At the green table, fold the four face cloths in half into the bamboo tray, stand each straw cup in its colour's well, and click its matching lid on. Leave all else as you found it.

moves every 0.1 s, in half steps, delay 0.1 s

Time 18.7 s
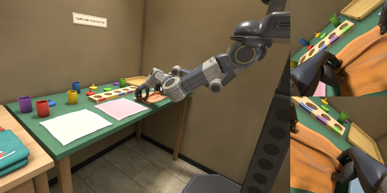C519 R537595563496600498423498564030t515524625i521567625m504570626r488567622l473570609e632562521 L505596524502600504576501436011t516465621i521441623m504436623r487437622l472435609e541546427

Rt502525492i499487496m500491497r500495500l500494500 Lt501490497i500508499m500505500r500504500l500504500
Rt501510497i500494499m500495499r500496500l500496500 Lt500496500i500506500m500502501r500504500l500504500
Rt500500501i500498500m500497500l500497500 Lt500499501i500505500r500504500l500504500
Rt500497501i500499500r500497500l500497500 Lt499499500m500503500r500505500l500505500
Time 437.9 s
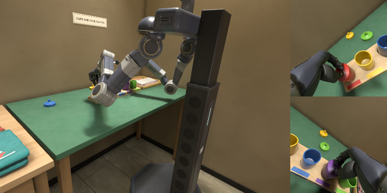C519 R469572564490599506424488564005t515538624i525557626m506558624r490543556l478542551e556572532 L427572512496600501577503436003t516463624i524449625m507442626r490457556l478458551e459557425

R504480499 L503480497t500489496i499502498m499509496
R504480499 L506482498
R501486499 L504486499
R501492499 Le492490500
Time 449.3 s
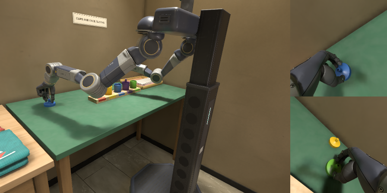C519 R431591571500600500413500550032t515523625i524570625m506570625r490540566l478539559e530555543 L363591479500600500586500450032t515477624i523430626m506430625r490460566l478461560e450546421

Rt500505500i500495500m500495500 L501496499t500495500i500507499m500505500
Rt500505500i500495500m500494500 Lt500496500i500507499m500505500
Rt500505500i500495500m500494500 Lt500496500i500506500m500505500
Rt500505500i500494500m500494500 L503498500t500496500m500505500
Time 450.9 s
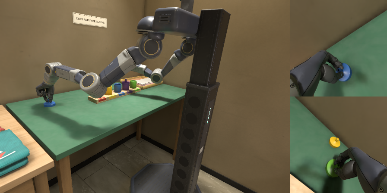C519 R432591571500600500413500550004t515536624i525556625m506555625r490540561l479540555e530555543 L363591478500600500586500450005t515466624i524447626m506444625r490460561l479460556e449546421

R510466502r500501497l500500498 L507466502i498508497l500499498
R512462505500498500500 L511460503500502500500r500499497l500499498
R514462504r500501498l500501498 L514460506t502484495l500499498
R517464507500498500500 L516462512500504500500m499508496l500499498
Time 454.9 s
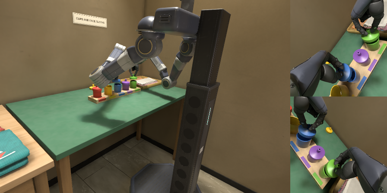C519 R483565582500600500405500531005t515536624i524556626m506555625r490542556l478542551e554567545 L453564547500600500544500410004t515465624i525448626m506444626r490457556l478458551e449545453

hold
Lt504483494m499510495
hold
hold
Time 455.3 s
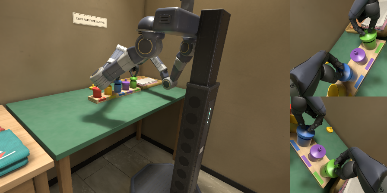C519 R484566582500600500405500531005t515536624i523557626m506555625r490543556l478542551e554567545 L455566547500600500544500410004t516465624i525448626m506444625r490457556l478458551e450546453

hold
L500500497
hold
hold
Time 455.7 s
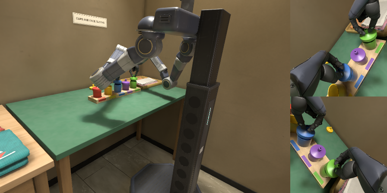C519 R484566582500600500405500531005t515536624i523557626m506555625r490543556l478542551e554567545 L455566547500600500544500410004t516465624i525447626m506445625r490457556l478458551e450546453

R500502497501500504500 L501502499501500499500
R502506496 L501506499504500499500
R504508496502500506500 L502508496506500500500
R503510497502500506500 L502510496504500499500
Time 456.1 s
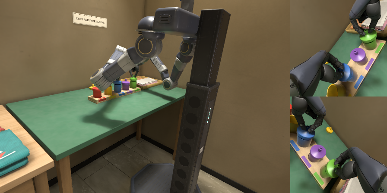C519 R484567582498600500405498531005t515536624i523557626m506555625r490543556l478542551e555568544 L455567547500600502544502410004t516465624i525447626m506445625r490457556l478458551e450547452

R500510497 L501510499
R500512497 L500512500t501482494
R501512499 L501512499
R501510499 L500510497
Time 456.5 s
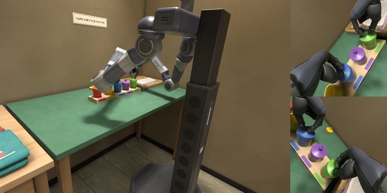C519 R483570582496600501405495531005t515536624i523557626m506555625r490543556l478542551e558570541 L455570547501600503544502410003t516464624i525447626m506445625r490457556l478458551e452549450

R501508499 L500510497
R501508499 L501510499501500501500
hold
hold
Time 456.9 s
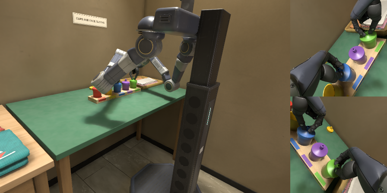C519 R484572582496600501405496531005t515536624i523557626m506555625r490543556l478542551e558570540 L455571547500600504544503410003t516465624i525447626m506445625r490457556l478458551e452550449

hold
R501502499 L501504499
R501506499 L501508499e497498497
R501508499t502516494i498488495m500494497 L501510499
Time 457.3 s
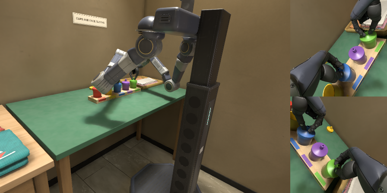C519 R484572582495600502405495531005t515536624i523557626m506555625r490543556l478542551e559570540 L455571547500600504544504410003t516465624i525448626m506445625r490457556l478458551e452550449

R501512499 L500512500
R501514499 L500516500
R501516499 L500518500
R500520500 L500522500
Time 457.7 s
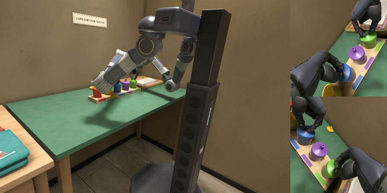C519 R484572582495600502405494531005t515536624i524556625m506555625r490543556l478542551e559571539 L455572547500600505544504410003t516465624i525448626m506445625r490457556l478458551e452550449

R501522499 L500524500
R501524499 L500526500m500508496
R501526499t502517494i498491497m500493497 L500528500
R501530499 L500532500
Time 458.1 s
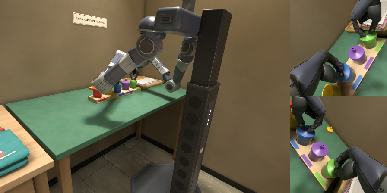C519 R484572582494600503405493531004t515536624i523556625m506555625r490543556l478542551e559571539 L455572547500600505544505410003t516465625i524448626m506445624r490457556l478458551e453550448

R501532499 L500532500
L500530500
hold
hold
R500526500 L499526501
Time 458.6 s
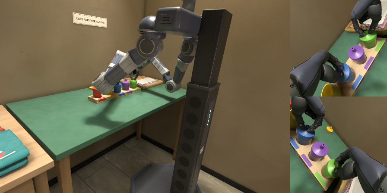C519 R484573582494600503405493531004t515537624i524557626m506555625r490543556l478542551e560571538 L455573546500600506544505410003t516465624i524448625m506444624r490457556l478458551e453551448

R500522500 L500522500
R500516500 L500516500
R500510500 L500508500
R500502497 L500502500
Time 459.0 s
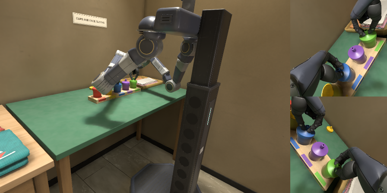C519 R484573582495600502405495531005t515537624i524557626m506555625r490543556l478542551e559571539 L455573546500600504544504410003t516465624i525448626m506444625r490457556l478458551e452550449

R500496497 L500496500
R500490497 L500490500
R503484497 L501484499
R503482497 L503482497
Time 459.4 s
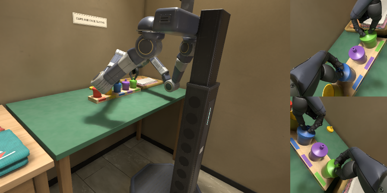C519 R483571582496600501405496531005t515537624i524557626m507555625r490543556l478542551e558570540 L454571547501600503544503410003t516464624i525448626m507444625r490457556l478458551e452550449

R503486497 L503486497
hold
L501498499
hold
hold
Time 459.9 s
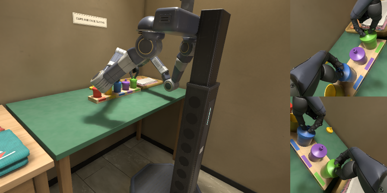C519 R484569582496600501405496531005t515537624i524557626m507555625r490543556l478542551e558570541 L455569547500600504544503410003t516464624i525448626m507444625r490457556l478458551e451549450

R500502500 L501502499
R500504500 L501504499
R501506499 L501508499
R501506499 L501510499
R501508499 L501510499
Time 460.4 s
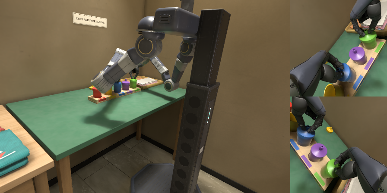C519 R483570582496600501405496531005t515537624i524557626m507555625r490543556l478542551e558570540 L455571547500600504544503410003t516464624i525448626m507444625r490457556l478458551e452550449

R501508499 L500508497
R501508499 L502506496
R501506499m499491496 L503506497
hold
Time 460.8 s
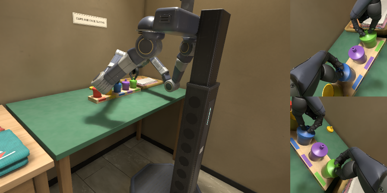C519 R483572582496600501405495531005t515537624i524557626m507555625r490543556l478542551e559570539 L455572547500600504544503410003t516464624i525448626m507444625r490457556l478458551e453551449

hold
hold
R500502500t501509497i499495498m500496498 Lt501491497i498504498m499505498
Rt500501500i500501500m500501500 L500504500t500499500i500500501m500500501
Rt500499500i500502500m500502500 Lt500502500i500499500m500498500
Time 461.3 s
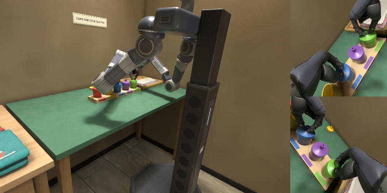C519 R484572582496600501405495531005t515536624i524557626m506555625r490543556l478542551e559571539 L455572547500600504544503410004t516465624i524447626m506444625r490457556l478458551e453551449

Rt500497500i500503500m500503500 Lt500503500i500498500m501497500
Rt500496500i500503500m500504500 Lt500503500i500494501m500496500
Rt500492500i500509500m500510500r500499502l500499501 Lt500507500i501488500m500492500r500501502l500501501
Rt500487500i500511499m500512500r500498506l501498505 Lt499514500i500483500m500489500r500503503l501502505
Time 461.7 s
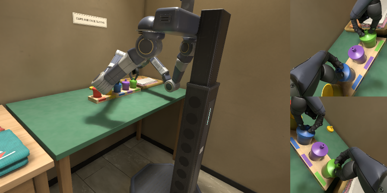C519 R483573582496600501405496531013t515533624i524561626m506559625r490543556l478542551e559571539 L455573547500600504544503410011t516468624i525443627m506440625r490457556l478458551e453551449

Rt500487500i500508499r500499504l500499503 Lt499515499i500488498m500491500r500501505l500501504
Rt501489500r500499503l501498505 Lt499513499i499490498r500501503l501502504
Rr500499505l501499504 Lt499508499i498494498r500500502l501501504
Rt500499500 Li499499500r500500502l501501504
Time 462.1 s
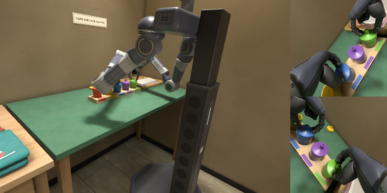C519 R483573582496600501405496531037t515519624i524571625m506570625r490541561l478540556e559571539 L455573547500600504544503410038t515482623i524428624m506430625r490459561l478461556e453551449

Rt500503500r500500504 Lt500497501i500499501m500501500r500500505
Rt500506500l500500501 Lt501487500i500503501m500504499r500500503l500499500
Rl500500501 Lt501481498i499506500m500507498r500500498l501499498
Lt501482497i499507499m500507498r500500497
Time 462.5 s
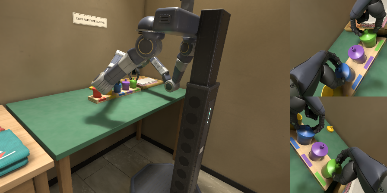C519 R483573582496600501405496531035t515520624i524571625m506570625r490540566l479539559e559571539 L455573547500600504544503410036t515481624i524427625m506431625r490459565l479461559e453551449

Lr500500497l501499497
Lt499502501i501498501m500494502r500500502l500500502
R500490500 L499492501r500499503l500500502
R500472500 L499476501500498503500m500493501e487482509
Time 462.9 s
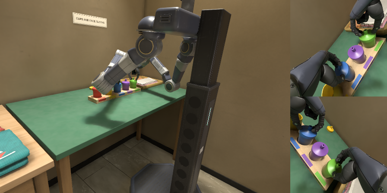C519 R484572582496600501405496531032t516523624i524571625m506570625r490540566l479539559e558570540 L455572546501600503544503410029t516476624i523432625m507432625r490459563l479460557e452550449

R501462499501502501500 L500462500m500499500r500500502l500500502
R503460497 L500460497500498503500
R509466495500504503500 L493468501501496504500r500501501l500501501
R515474492500506503500 L477476510503494503500
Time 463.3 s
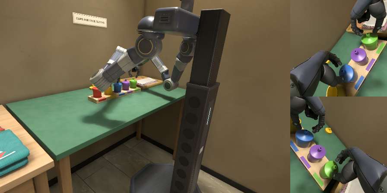C519 R484565582495600502405494532032t516523624i524571625m506570625r490540566l479539559e556569543 L454565547498600503545504411033t515477625i524430626m506429626r490459566l479461560e450546452

R520484490501506504500 L459484520505494503500t500499500
R526488487501508504500 L446490527507494505500
R529492488501508504500 L440496529507492505500
R528496489503508503500 L442502531507492505500e494486511
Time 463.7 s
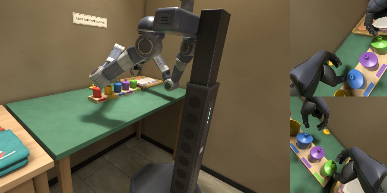C519 R487562580492600503407492536032t516523624i524571625m506570625r490540566l479539559e558570541 L446562551496600506549508413032t515477625i524430626m506429626r490460566l479461560e449544453

R526500490503508503500 L442506531508492503500e494488511
R525500492501508504500 L442512531508492503500e498492513
R523500493501510504500 L439516530507494505500
R523500493503510503500 L437520532507494505500
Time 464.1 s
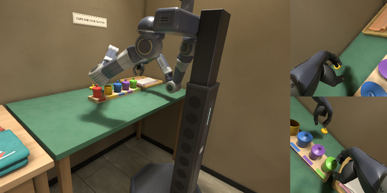C519 R493561578489599505410488542032t516523624i524571625m506570625r490540566l479539559e561572536 L432564559493599511554513417032t515477625i524430626m506429626r490460566l479461560e448541456

R525502492501508501500 L440524532507494505500
R524502494501508501500 L442526531505494506500
R523502496501508501500 L445526528504494504500
R522500494501508501500 L448528525505494503500
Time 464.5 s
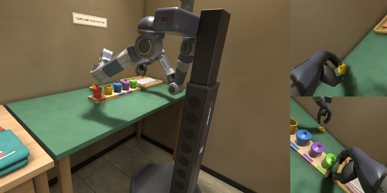C519 R498562577488599507413486548032t516523624i524571625m506570625r490540566l479539559e565574532 L418569566489598514557518420032t515476625i524430626m506429626r490460566l479461560e448540461

R522500494503508503500 L449530524
R523502493503508503500 L451532523503498503500
R522502494501508501500 L455532519503496503500
R520502495501508501500 L462536518504496502500
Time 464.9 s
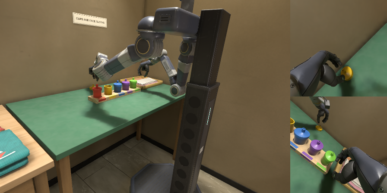C519 R503562576486599509417483554032t516523624i524571625m506570625r490540566l479539559e569575526 L405577572487598516559521422032t515476625i524430626m506429626r490460566l479461560e450536469

R517502495 L472538511
R513502496500502500500 L487538504
R510502496 L497538500
R509502495 L501536499
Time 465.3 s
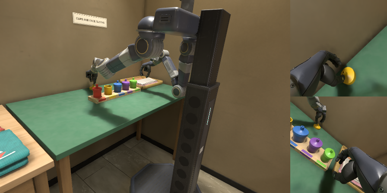C519 R506563576486598510419483556032t516523624i524571625m506570625r490540566l479539559e571576523 L400586575487598517560522423032t515476625i524430626m506429626r490460566l479461560e453536473

R506500495 L503526497
L503510497
hold
hold
